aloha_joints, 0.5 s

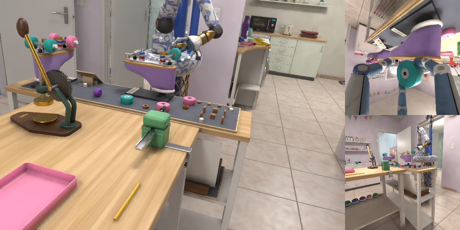R joints -39 31 33 127 -65 87 96, 355 174 992, 61 -64 -48, 79 49 36, 58, tips 0 -35 147, 33 18 147, -33 18 147. Torso joints 542. Base. Camera 1678 587 1246, -88 -26 -39, -32 94 10
[-0.672, 0.542, 0.572, 2.209, -1.138, 1.521, 1.677, 0.41, 0.000, -0.035, 0.147, 0.033, 0.018, 0.147, -0.033, 0.018, 0.147, 0.542, 0.000, 0.000, 0.000]

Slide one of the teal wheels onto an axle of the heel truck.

[-0.663, 0.545, 0.564, 2.201, -1.151, 1.515, 1.665, 0.30, 0.000, -0.036, 0.146, -0.005, 0.013, 0.132, 0.004, 0.014, 0.132, 0.542, 0.000, 0.000, 0.000]
